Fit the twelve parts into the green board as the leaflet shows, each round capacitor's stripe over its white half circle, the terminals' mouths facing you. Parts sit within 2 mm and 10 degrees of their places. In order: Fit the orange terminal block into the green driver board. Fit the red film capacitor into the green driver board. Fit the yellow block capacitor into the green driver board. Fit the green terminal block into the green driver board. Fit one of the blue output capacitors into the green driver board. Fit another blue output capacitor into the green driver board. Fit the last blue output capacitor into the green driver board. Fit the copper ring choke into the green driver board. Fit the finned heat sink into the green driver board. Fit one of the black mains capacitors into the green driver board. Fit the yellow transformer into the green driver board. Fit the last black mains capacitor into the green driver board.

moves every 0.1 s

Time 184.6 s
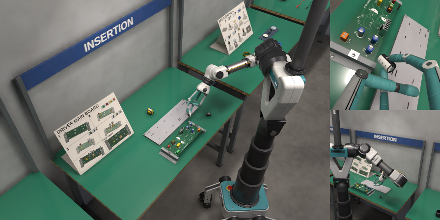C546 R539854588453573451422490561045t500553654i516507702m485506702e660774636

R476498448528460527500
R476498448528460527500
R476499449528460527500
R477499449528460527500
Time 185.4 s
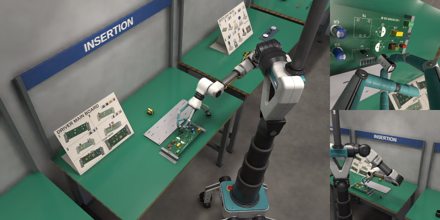C546 R523855558452575455434435463045t500553654i516507702m485506702e637785634

R492523479511484510500
R496523489
R499516496
hold
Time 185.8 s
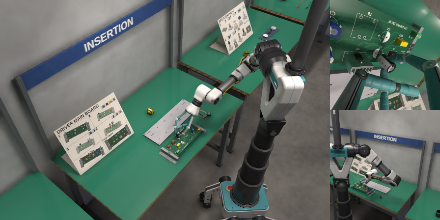C546 R521862553452575455446434448045t500553654i516507702m485506702e632789631

hold
R501500499
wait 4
R502499499
hold
hold
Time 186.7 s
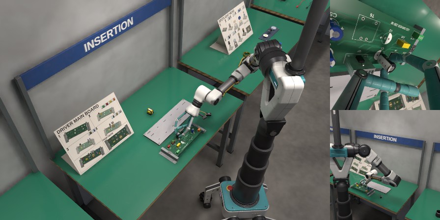C546 R521863553452575455446434448045t500553654i516507702m485506702e633789630

hold
R501500499500498501500
R501501500499497501500
R500502500499497501500
R500501500499498501500
